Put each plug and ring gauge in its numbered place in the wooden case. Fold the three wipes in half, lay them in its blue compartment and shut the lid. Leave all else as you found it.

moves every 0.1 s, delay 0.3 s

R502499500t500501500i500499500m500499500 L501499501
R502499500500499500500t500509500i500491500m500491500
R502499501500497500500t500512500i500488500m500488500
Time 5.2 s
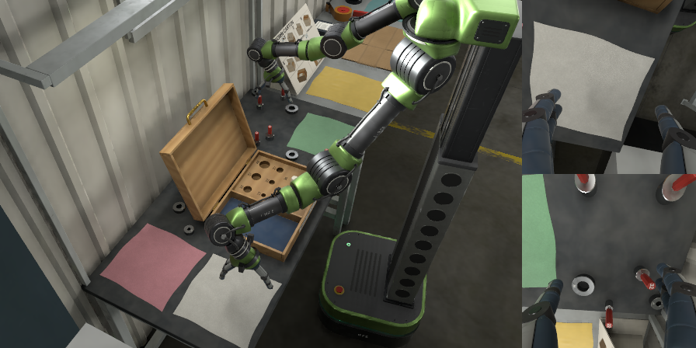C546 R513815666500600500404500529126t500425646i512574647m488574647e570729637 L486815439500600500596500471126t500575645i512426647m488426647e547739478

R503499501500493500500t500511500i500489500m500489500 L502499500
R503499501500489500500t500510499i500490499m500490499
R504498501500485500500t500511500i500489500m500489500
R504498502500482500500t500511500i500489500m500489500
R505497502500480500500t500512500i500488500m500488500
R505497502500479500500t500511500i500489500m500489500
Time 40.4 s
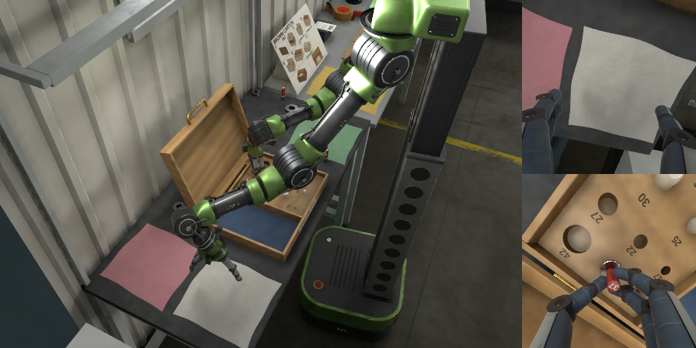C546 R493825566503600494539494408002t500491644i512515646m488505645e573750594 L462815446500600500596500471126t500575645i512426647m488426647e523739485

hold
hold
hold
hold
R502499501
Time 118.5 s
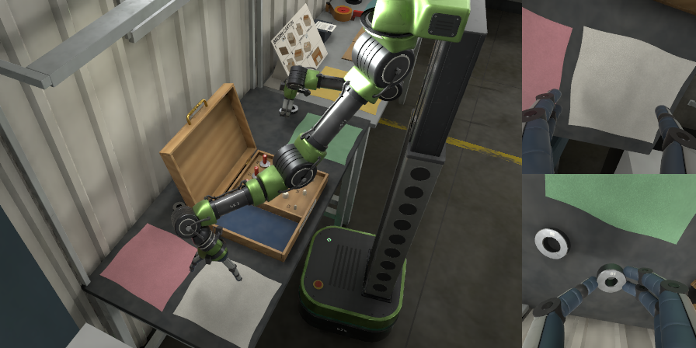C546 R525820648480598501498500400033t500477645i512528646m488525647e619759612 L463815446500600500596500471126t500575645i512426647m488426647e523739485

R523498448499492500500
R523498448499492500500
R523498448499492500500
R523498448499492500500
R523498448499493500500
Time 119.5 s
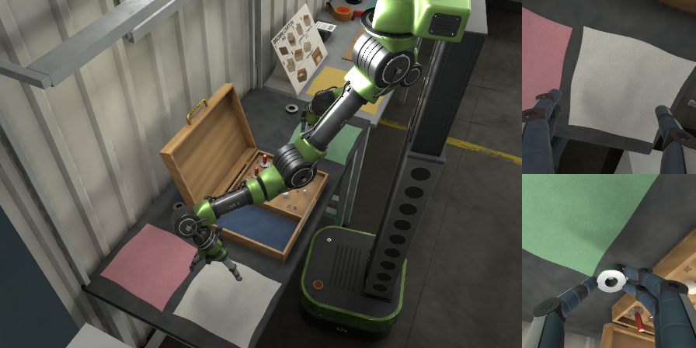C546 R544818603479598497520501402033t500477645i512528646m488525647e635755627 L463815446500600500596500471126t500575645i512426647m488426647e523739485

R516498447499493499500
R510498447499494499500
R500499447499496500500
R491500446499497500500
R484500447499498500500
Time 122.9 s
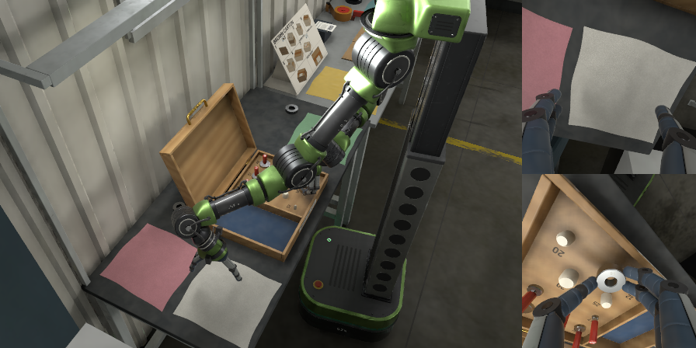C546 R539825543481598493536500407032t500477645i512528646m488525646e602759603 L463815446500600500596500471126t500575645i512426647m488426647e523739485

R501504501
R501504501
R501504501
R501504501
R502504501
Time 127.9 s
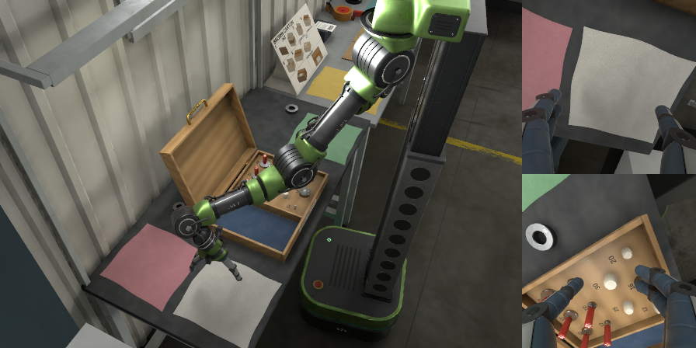C546 R538818568498600497565500424071t500455645i512544646m488544647e613759618 L463815446500600500596500471126t500575645i512426647m488426647e523739485

R488505550501491500500
R489508545501492501500
R491512536501493501500
R494516526500495501500
R497519515
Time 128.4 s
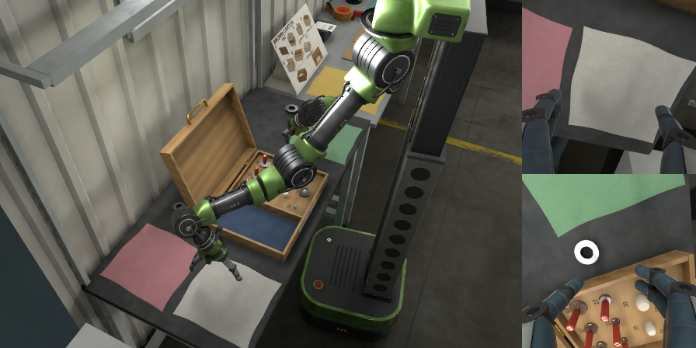C546 R533819588501600499575499434071t500455645i512544646m488544647e621758621 L463815446500600500596500471126t500575645i512426647m488426647e523739485

R500519507
R501516503
R501511501
hold
R501502500
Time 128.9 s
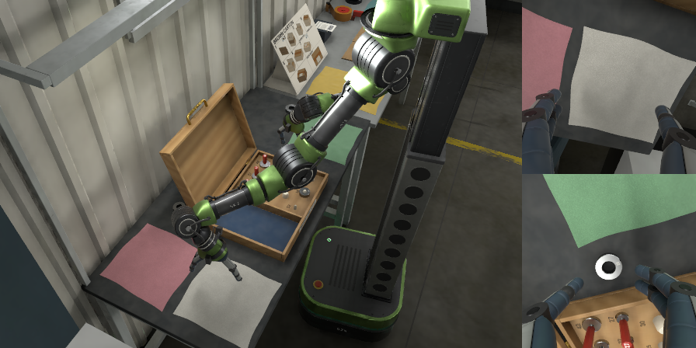C546 R531825598500600499580499440071t500455645i512544646m488544647e624758620 L463815446500600500596500471126t500575645i512426647m488426647e523739485

hold
hold
R501502501
R501505501
R501510501
R501513500501500500500
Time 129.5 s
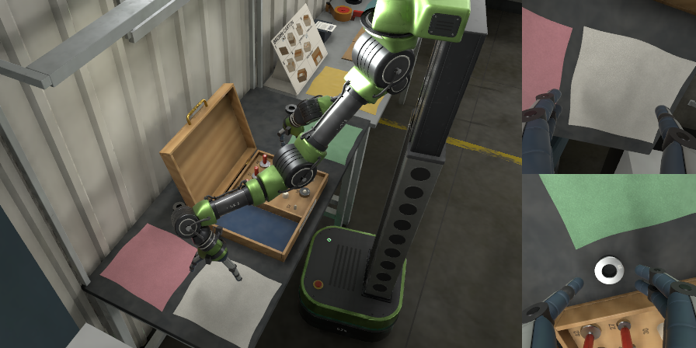C546 R531828598500600499580500440071t500455645i512544646m488544647e624758620 L463815446500600500596500471126t500575645i512426647m488426647e523739485

R501516500
R501516500
R501514501
R501510501
hold
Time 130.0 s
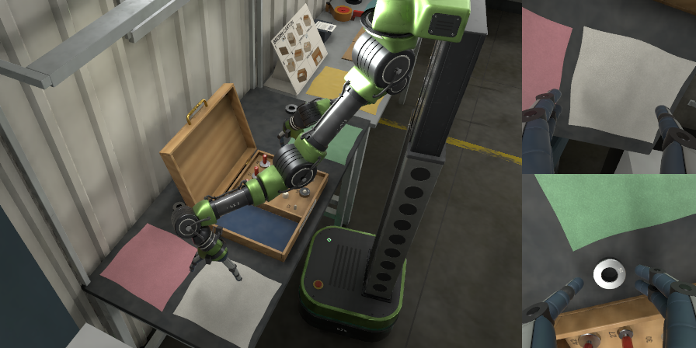C546 R530833598500600500580500440071t500455645i512544646m488544647e623758620 L463815446500600500596500471126t500575645i512426647m488426647e523739485

hold
hold
R501500500
hold
hold
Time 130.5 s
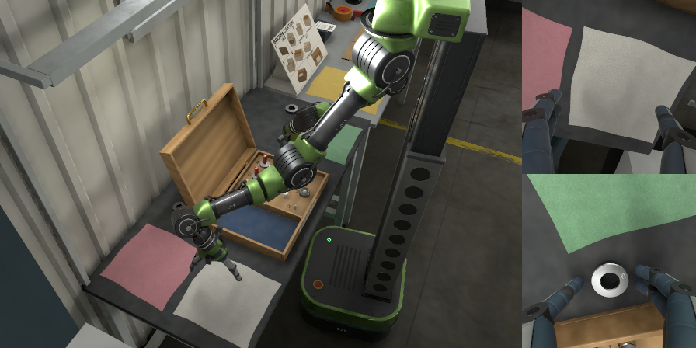C546 R530837598500600500580500440071t500455645i512544646m488544647e622758620 L463815446500600500596500471126t500575645i512426647m488426647e523739485

Rt500505500i500495500m500495500
hold
Rt500505500i500495500
Rt500505500i500495500m500495500
Rt500505500i500495500m500495500
Rt500505500i500495500m500495500
Rt500505500i500495500m500495500
Rt500505500i500495500m500495500
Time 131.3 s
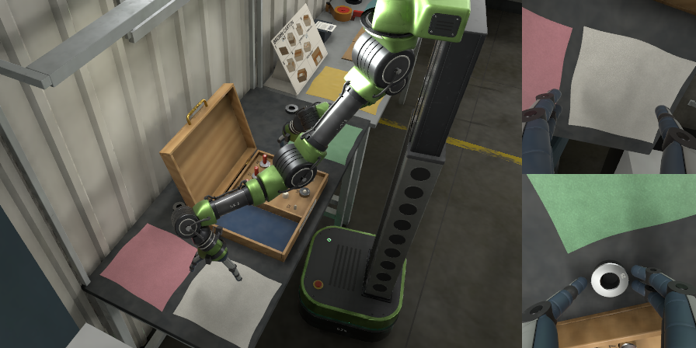C546 R530837598500600500580500440058t500462645i512537646m488537647e622758620 L463815446500600500596500471126t500575645i512426647m488426647e523739485

Rt500505500i500495500m500495500
Rt500505500i500495500m500494500
Rt500501500i500501500m500494500
Rt500501500i500499500m500499500
Rt500506498i500495499m500496498
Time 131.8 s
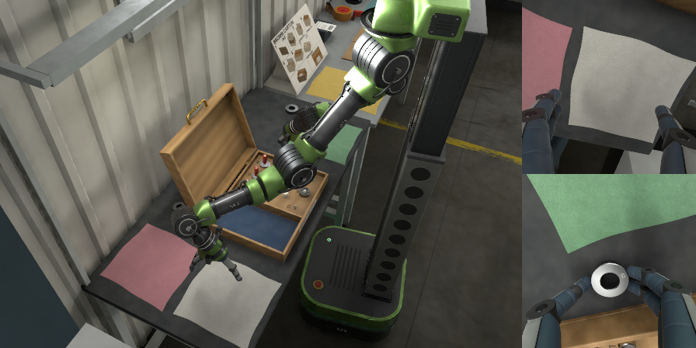C546 R530837598500600500580500440047t500468646i512532647m488531647e622758620 L463815446500600500596500471126t500575645i512426647m488426647e523739485

Rt500511497i500491498m500492498
Rt500515496i500489498m500489497
Rt500513497
Rt500513497i500489498
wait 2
R502496501
R502493501
R501486501
R501479500
R501472500
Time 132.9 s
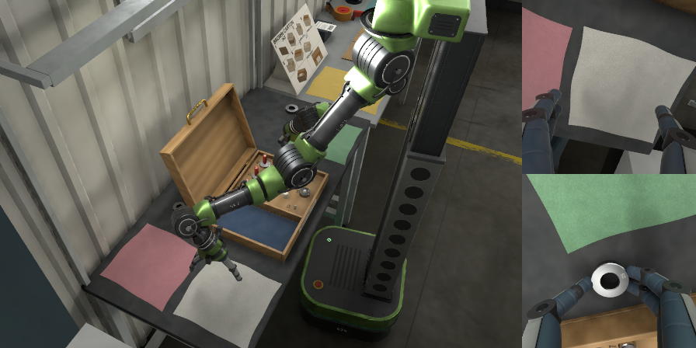C546 R530837598500600500580500440043t500470645i512531646m488530646e622758620 L463815446500600500596500471126t500575645i512426647m488426647e523739485

R502468500
R503467498
R505469494
R509474485500501500500
R513480476
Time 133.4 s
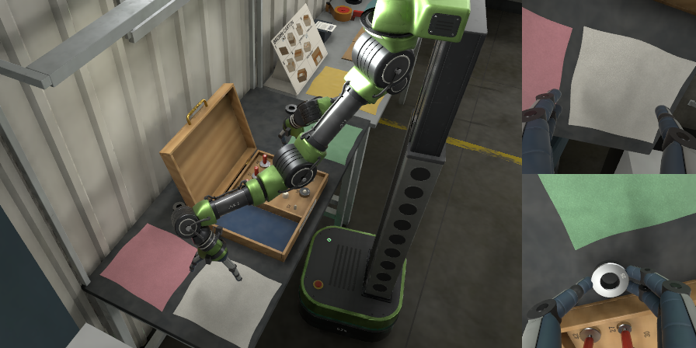C546 R531828598500600500580500440043t500470645i512531646m488530646e624758620 L463815446500600500596500471126t500575645i512426647m488426647e523739485

R518486466500502500500
R520491459500502500500
R516494454500502500500
R509496452500502500500
R499497450499502500500
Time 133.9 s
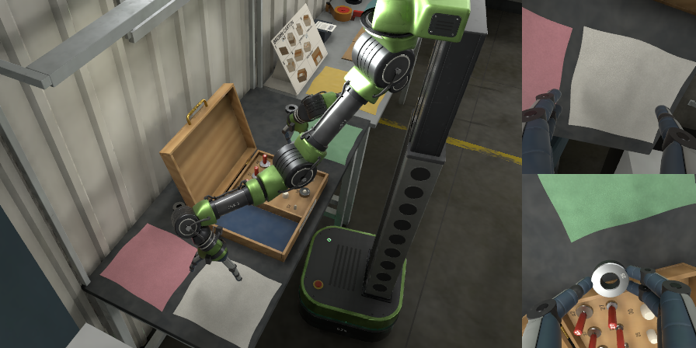C546 R534818591500600500579501439043t500470645i512531646m488530646e624758623 L463815446500600500596500471126t500575645i512426647m488426647e523739485

R490498450499502499500
R483499451499502499500
R479499451500502500500
R478500451500502500500
R478499451500502500500
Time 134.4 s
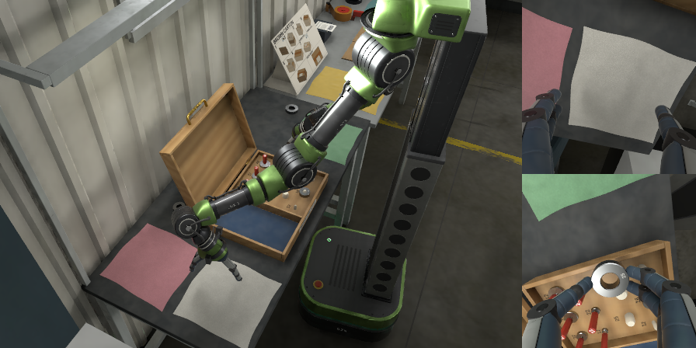C546 R536817569499600501577501436043t500470645i512531646m488530646e610759616 L463815446500600500596500471126t500575645i512426647m488426647e523739485

R478500453499502500500
R480501457
R484505465499501500500
R488508474
R493510484
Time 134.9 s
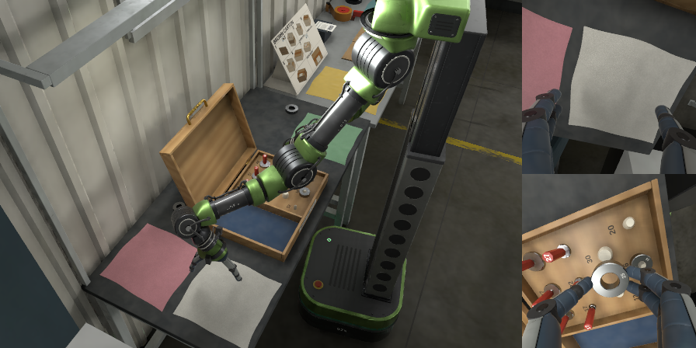C546 R527817550500600501575501434043t500470645i512531646m488530646e598758602 L462815446500600500596500471126t500575645i512426647m488426647e523739485

R497511492
R500510498
R501507500
hold
hold
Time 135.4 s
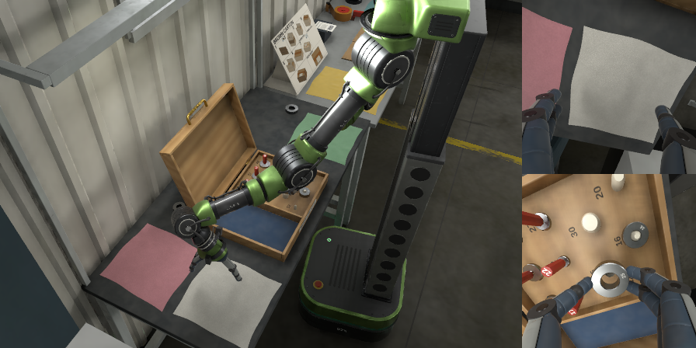C546 R521821539500600500575500433043t500470645i512531646m488530646e591755593 L462815446500600500596500471126t500575645i512426647m488426647e523739485

R501500501500501500500
hold
hold
hold
hold
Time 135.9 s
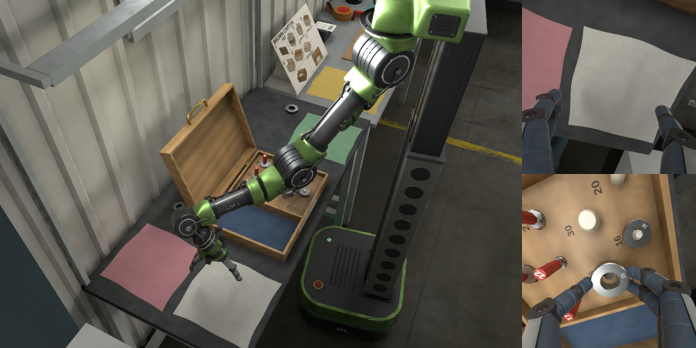C546 R521823539500600500574500433043t500470645i512531646m488530646e590755592 L463815446500600500596500471126t500575645i512426647m488426647e523739485

R501501500
R501504500
R501505500
R501505500
R501505501
R501505501
R501505501
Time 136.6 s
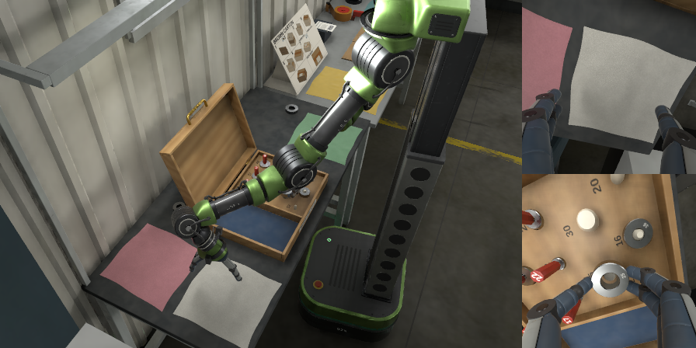C546 R521825539500600500574500433043t500470645i512531646m488530646e590755592 L463815446500600500596500471126t500575645i512426647m488426647e523739485

R501505501
R502506501
R502506501
R502505501
R502505501
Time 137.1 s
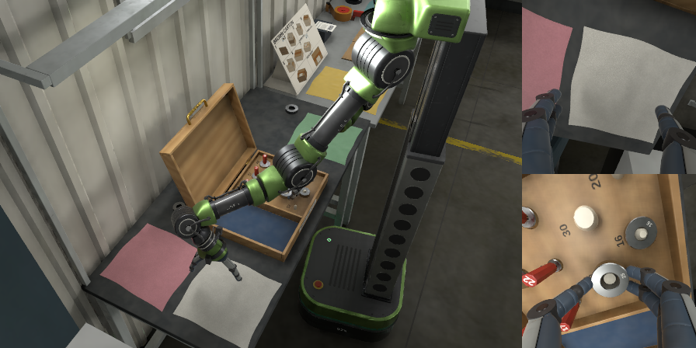C546 R521827539500600500574500433043t500470645i512531646m488530646e590755592 L463815446500600500596500471126t500575645i512426647m488426647e523739485

R502505501
R501504501
hold
hold
R502500501
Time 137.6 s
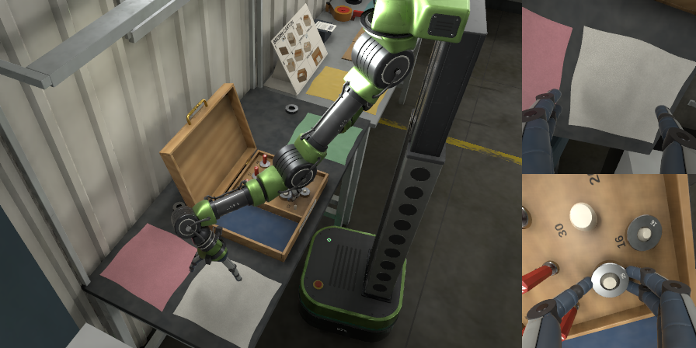C546 R521830539500600500574500433043t500470645i512531646m488530646e589755591 L462815446500600500596500471126t500575645i512426647m488426647e523739485

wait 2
R502501501t500506499i500494499m500495499
Rt500501500i500500501m500500501
Rt500498500i500502500m500502500
Rt500497500i500503500m500503500
Rt500497500i500504500m500504500
Rt500494500i500507500m500507500
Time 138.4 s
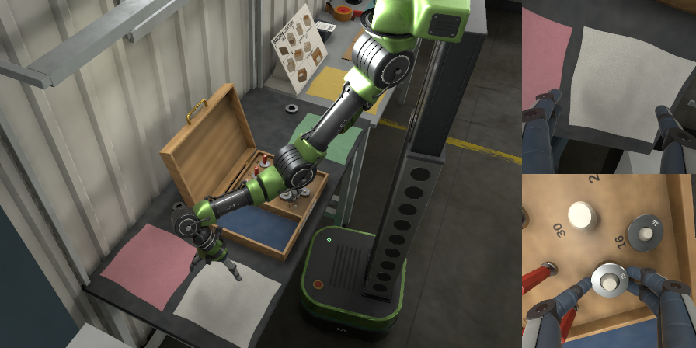C546 R521830539500600500574500433045t500469645i512532647m488530647e589754591 L462815446500600500596500471126t500575645i512426647m488426647e523739485

Rt500494500i500507500m500508500
Ri500507500m500508500
Ri500505500m500506500
hold
R501498500
R501494500
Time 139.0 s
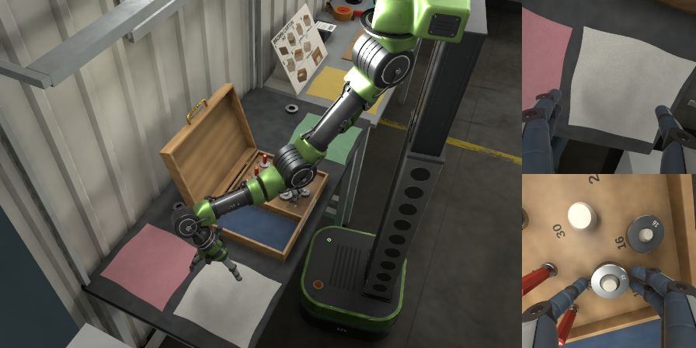C546 R521831539500600500574500433059t500462645i512539647m488538646e589754591 L463815446500600500596500471126t500575645i512426647m488426647e523739485

R501488500i500499500m500499500
R501481501i500497500m500498500
R501476501i500496500m500497500
R501474501
R501476501
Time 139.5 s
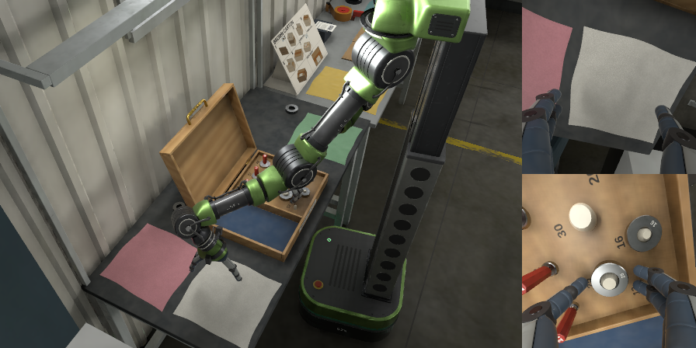C546 R521829539500600500574500433063t500461645i512542647m488541647e590755592 L462815446500600500596500471126t500575645i512426647m488426647e523739485

R501481500
R501487500
hold
hold
hold
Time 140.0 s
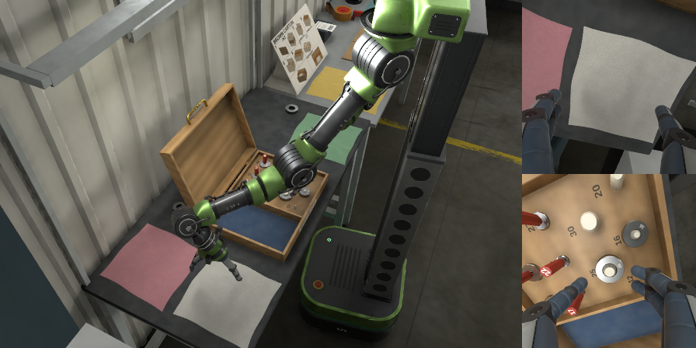C546 R521820539500600500574500433060t500461645i512538647m488538647e590755593 L463815446500600500596500471126t500575645i512426647m488426647e523739485

hold
R503499505t500491500i500508500m500508500
R506499511500501500500i500509500
R511498521500502500500m500508500
R516498530500503500500
R520497540500505500500
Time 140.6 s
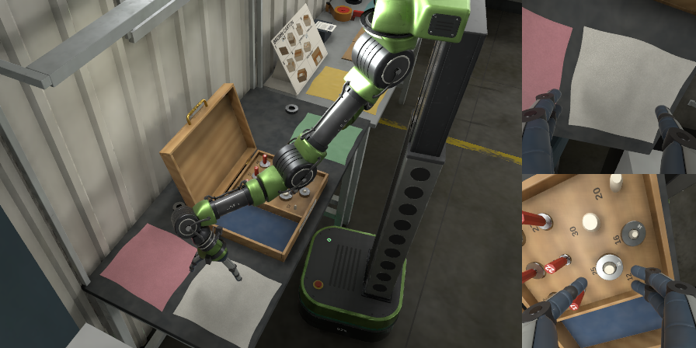C546 R522818539500600500574500433067t500457645i512541647m488541647e591756594 L462815446500600500596500471126t500575645i512426647m488426647e523739485

R523497546500506501500
R524497549500506501500
R525497550500506500500
R524496551500506500500
R523496551500506500500
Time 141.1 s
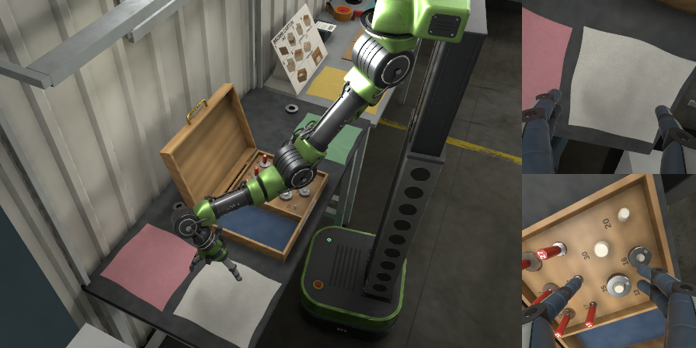C546 R527817552500600500571500429077t500452645i512547647m488547647e599758603 L463815446500600500596500471126t500575645i512426647m488426647e523739485

R519497552501506500500
R515499553501507500500
R508500554501507500500
R504500555500508500500
R501500556500508500500
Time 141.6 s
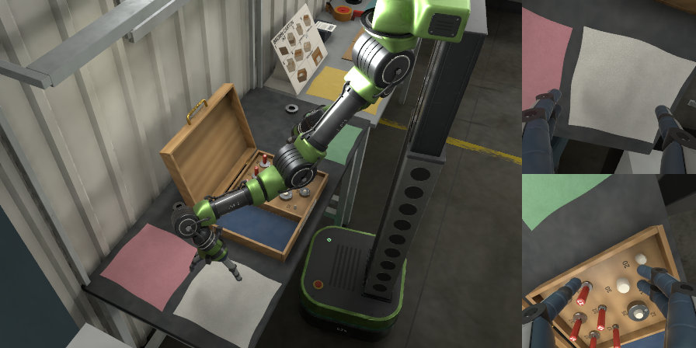C546 R537816573500600499564500423077t500452645i512547647m488547647e613759618 L463815446500600500596500471126t500575645i512426647m488426647e523739485

R499501556500508500500
R499501556501508500500
R499501556501508501500
R498501556501508501500
R498501556501508501500
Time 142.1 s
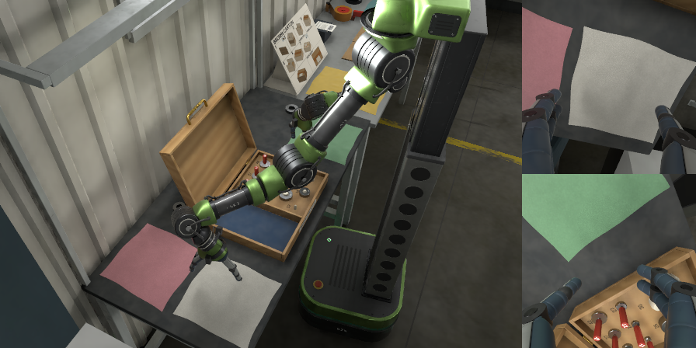C546 R538816598500600499554499416077t500452645i512547647m488547647e626757622 L463815446500600500596500471126t500575645i512426647m488426647e523739485

R498501556501508500500
R498501556501508500500
R498501557501508500500
R498501557501508501500
R498501557501508501500
